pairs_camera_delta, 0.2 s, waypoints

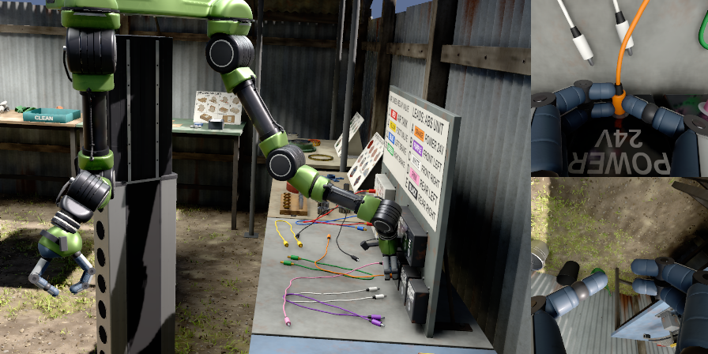R -442 261 1247, 9 100 1, 87 -8 49, 24, tips 0 -21 130, 12 20 130, -12 20 130. L 392 314 1768, 12 97 22, 15 -23 96, 5, tips 0 11 127, 12 -12 130, -12 -11 131. Base. Camera 766, 5 -97 -24

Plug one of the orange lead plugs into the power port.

R: position x=+0 y=+0 z=+0 grip=+1 thumb thumb_x=+0 thumb_y=-1 thumb_z=+0 index index_x=+0 index_y=+0 index_z=+0 middle middle_x=+0 middle_y=+0 middle_z=+0 | L: position x=+0 y=+0 z=-1 rotation rx=+0.1 ry=+0.0 rz=-0.1 grip=+4 thumb thumb_x=+0 thumb_y=+2 thumb_z=+0 index index_x=+0 index_y=-2 index_z=+0 middle middle_x=+0 middle_y=-3 middle_z=+0 | base forward=+0 left=+0 turn_left=+0.0
